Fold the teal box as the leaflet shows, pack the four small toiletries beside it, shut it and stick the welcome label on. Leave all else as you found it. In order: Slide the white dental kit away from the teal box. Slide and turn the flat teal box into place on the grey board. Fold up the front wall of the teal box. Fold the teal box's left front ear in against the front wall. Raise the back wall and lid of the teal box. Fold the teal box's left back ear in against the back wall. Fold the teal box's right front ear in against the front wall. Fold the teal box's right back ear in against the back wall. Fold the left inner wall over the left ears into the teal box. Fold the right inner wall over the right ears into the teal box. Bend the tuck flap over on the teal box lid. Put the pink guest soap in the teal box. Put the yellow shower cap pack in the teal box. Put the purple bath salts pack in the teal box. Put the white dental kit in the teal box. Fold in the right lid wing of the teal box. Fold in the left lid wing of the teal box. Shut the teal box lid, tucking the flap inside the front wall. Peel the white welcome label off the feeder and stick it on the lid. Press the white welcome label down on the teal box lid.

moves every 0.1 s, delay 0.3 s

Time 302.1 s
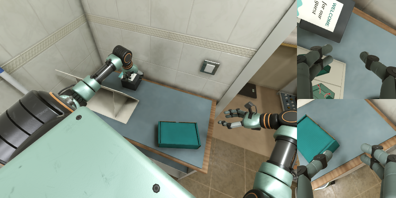C555 R597647323447572544573512567052t500465645i512534646m488534646e580615234 L479653398515595527599484500050t500534645i512467647m488467646e425606317 E538554

L461501530501485496500
L465500527501486497500
L479500515501491498500
L493499504
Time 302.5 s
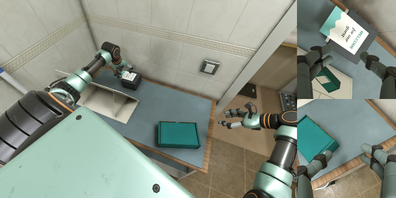C555 R597647323447572545573512567052t500465645i512534646m488534646e580615234 L462654412514594531595479522050t500534645i512467647m488467646e421599321 E538554

hold
hold
hold
hold
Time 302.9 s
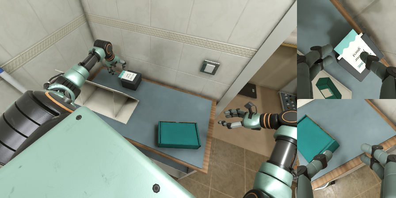C555 R597647323447572544573512567052t500465645i512534646m488534646e580615234 L452654420513593533591475534050t500534645i512467647m488467646e422596323 E538554

L500498498
hold
hold
L501498498
hold
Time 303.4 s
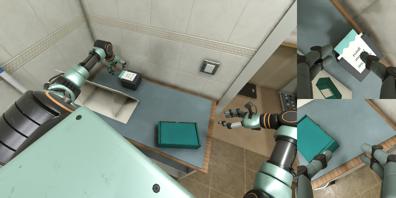C555 R597647323447572544573512567052t500465645i512534646m488534646e580615234 L452654420513593534591475534050t500534645i512467647m488467646e422596323 E538554

hold
L501507498
L501516498
L502520498500501500500
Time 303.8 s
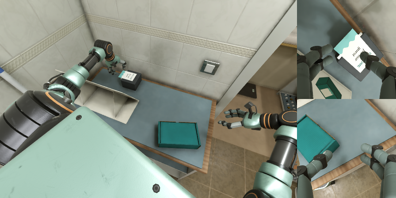C555 R597647323447572544573512567052t500465645i512534646m488534646e580615234 L452654420513593534591475534050t500534645i512467647m488467646e422596323 E538554

L502520497
L502519498
L502518498
L503510503
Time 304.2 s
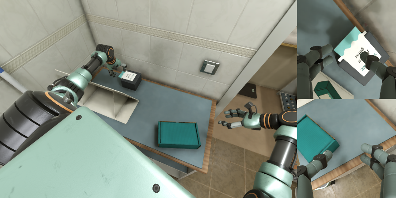C555 R597647323447572544573512567052t500465645i512534646m488534646e580615234 L453660420513593533591475534050t500534645i512467647m488467646e425599323 E538554

L504503507
L504499509
L504498508
L504497508
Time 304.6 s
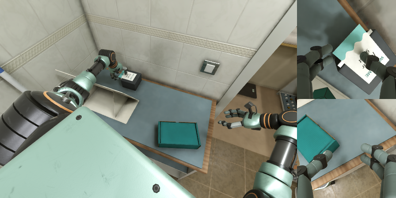C555 R597647323447572545573512567052t500465645i512534646m488534646e580615234 L454668420513593533591475533050t500534645i512467647m488467646e429601323 E538554

L505498507500502501500
L506495505500507504500
L506491501500512507500
L506491499500515509500
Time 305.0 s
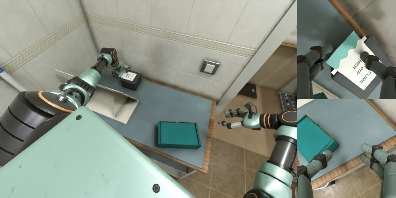C555 R597647323447572544573512567052t500465645i512534646m488534646e580615234 L455668425513593533591475533050t500534645i512467647m488467646e435600327 E538554

L506492497500516509500
L506494496499516509500
L506495496499515509500
L507496495500515509500
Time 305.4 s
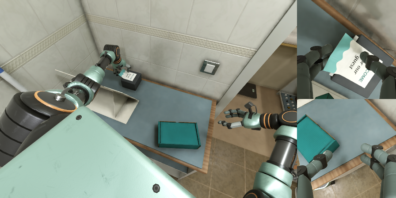C555 R597647323447572544573512567052t500465645i512534646m488534646e580615234 L458666426510595531597484518050t500534645i512467647m488467646e440599330 E538554

L507497494500516509500
L506497494499516508500
L506497495499516508500
L506497495500515509500
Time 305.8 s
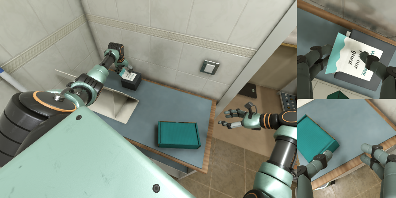C555 R597647323447572544573512567052t500465645i512534646m488534646e580615234 L461664425503596529600499492050t500534645i512467647m488467646e443599330 E538554

L506497494500514508500
L503498495500508505500
L501498497500503502500
hold
